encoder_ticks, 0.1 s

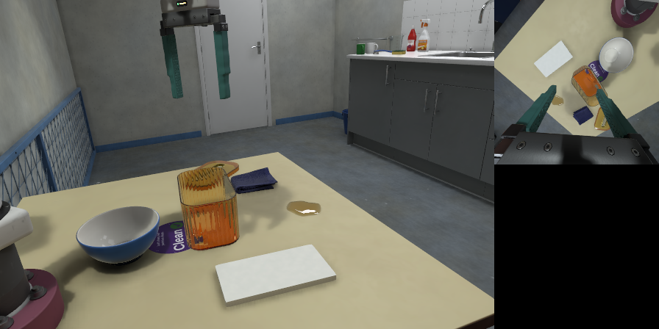R joints 36 9 94 -28 93 -63, 287 -208 1059, 0 0 -100, 0 100 0, 80. Camera -179 -524 1134, 83 43 -35, 44 -90 -7
2456,2145,3116,1733,3102,1327,80

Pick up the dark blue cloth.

2456,2145,3116,1733,3102,1327,80
